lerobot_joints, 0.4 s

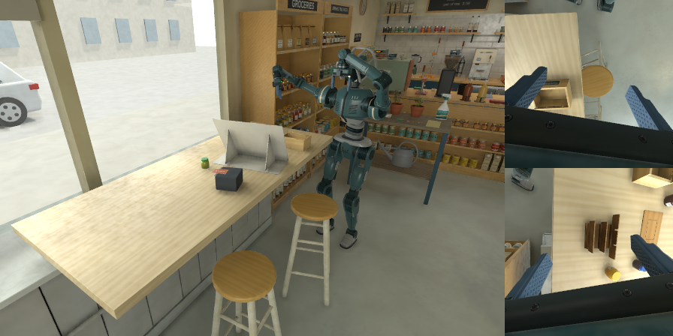R joints 34 104 -8 95 126 -99 63, 344 -456 1276, 23 37 -90, 75 52 41, 110. L joints 131 19 -71 92 -46 115 -90, 285 44 1393, 0 0 -100, 0 100 0, 110. Torso joints 484. Base. Camera 1977 1142 1739, -58 -69 -43, -76 65 -1
{"right_j1.pos": 34.0, "right_j2.pos": 103.7, "right_j3.pos": -7.6, "right_j4.pos": 95.2, "right_j5.pos": 126.4, "right_j6.pos": -98.9, "right_j7.pos": 63.2, "right_grip.pos": 100, "left_j1.pos": 130.9, "left_j2.pos": 18.7, "left_j3.pos": -71.0, "left_j4.pos": 91.7, "left_j5.pos": -45.6, "left_j6.pos": 115.1, "left_j7.pos": -89.7, "left_grip.pos": 100, "t1.pos": 484.2, "forward.pos": 0.0, "left.pos": 0.0, "turn_left.pos": 0.0}

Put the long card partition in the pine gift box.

{"right_j1.pos": 49.8, "right_j2.pos": 92.6, "right_j3.pos": -26.5, "right_j4.pos": 90.5, "right_j5.pos": 122.4, "right_j6.pos": -99.1, "right_j7.pos": 69.7, "right_grip.pos": 100, "left_j1.pos": 131.1, "left_j2.pos": 18.6, "left_j3.pos": -71.0, "left_j4.pos": 91.3, "left_j5.pos": -45.5, "left_j6.pos": 115.4, "left_j7.pos": -89.8, "left_grip.pos": 100, "t1.pos": 482.5, "forward.pos": 0.0, "left.pos": 0.0, "turn_left.pos": 0.0}
